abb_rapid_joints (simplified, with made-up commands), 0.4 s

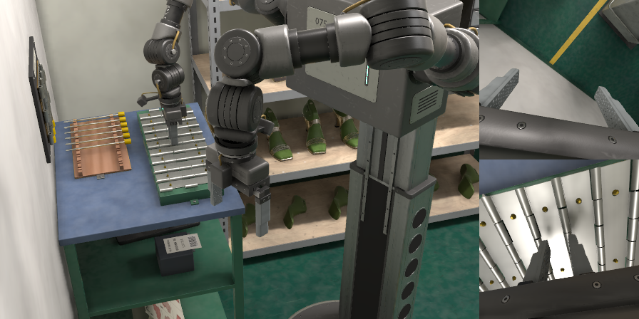R joints 42 94 -96 110 -37 -13 -54, 207 -587 70, 0 0 -100, -44 -90 0, 27. L joints 121 14 -123 79 -72 34 151, 600 185 414, 0 0 -100, 0 100 0, 110. Torso joints 882. Base. Camera 1184 882 1105, -54 -64 -54, -75 66 -2
T_ROB_R: MoveAbsJ [41.6,93.5,-95.7,109.7,-36.9,-13.1,-54.3], v10, fine, tool0;
T_ROB_R: g_MoveTo 27.4;
T_ROB_L: MoveAbsJ [121.4,14.0,-123.2,78.8,-71.9,34.5,151.4], v10, fine, tool0;
T_ROB_L: g_MoveTo 110.0;
Set_torso [881.6];
Set_base [0.0,0.0,0.0];

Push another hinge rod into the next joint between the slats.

T_ROB_R: MoveAbsJ [44.5,87.3,-89.1,80.6,-45.4,4.6,-68.4], v400, fine, tool0;
T_ROB_L: MoveAbsJ [121.3,13.9,-123.2,78.7,-71.9,34.6,151.3], v10, fine, tool0;
